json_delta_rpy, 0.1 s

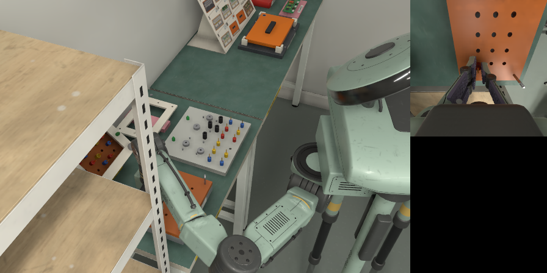R 659 13 54, 0 0 -100, -94 33 0, 10. Base. Camera 451 755 1094, 6 -71 -71, -100 -8 0

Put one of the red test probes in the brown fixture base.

{"arm": {"position": {"x": 0.1, "y": -0.1, "z": -2.2}, "grip": 0.00}}
